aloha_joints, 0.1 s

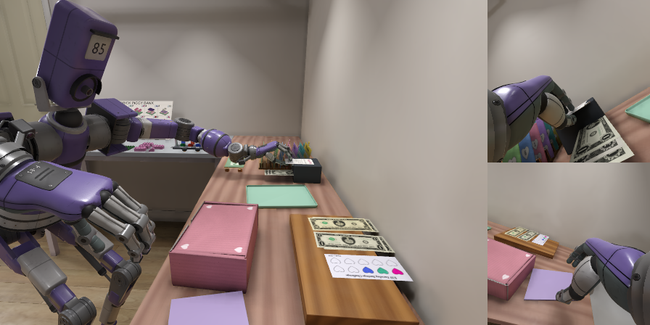R joints 141 68 -88 85 102 -52 11, 645 -321 971, 19 32 -93, 96 16 25, 64, tips 15 8 125, 21 86 125, 4 87 126, -13 87 122. L joints 100 75 -79 85 -38 -32 126, 691 515 858, 79 23 -57, -55 -16 -82, 9, tips 15 -35 124, 21 -59 126, 4 -60 126, -12 -58 122. Torso joints 243. Base. Camera 909 -542 1170, -35 89 -29, 93 37 0
[1.745, 1.305, -1.374, 1.476, -0.664, -0.550, 2.191, 0.10, 0.015, -0.035, 0.124, 0.021, -0.059, 0.126, 0.004, -0.060, 0.126, -0.012, -0.058, 0.122, 2.462, 1.185, -1.535, 1.488, 1.774, -0.907, 0.186, 0.66, 0.015, 0.008, 0.125, 0.021, 0.086, 0.125, 0.004, 0.087, 0.126, -0.013, 0.087, 0.122, 0.243, 0.000, 0.000, 0.000]

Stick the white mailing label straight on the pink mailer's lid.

[1.745, 1.305, -1.374, 1.476, -0.664, -0.550, 2.191, 0.03, 0.015, -0.038, 0.125, 0.021, -0.053, 0.126, 0.004, -0.055, 0.125, -0.012, -0.054, 0.122, 2.462, 1.184, -1.535, 1.487, 1.774, -0.907, 0.186, 0.66, 0.015, 0.008, 0.125, 0.021, 0.087, 0.125, 0.004, 0.088, 0.125, -0.013, 0.087, 0.122, 0.243, 0.000, 0.000, 0.000]
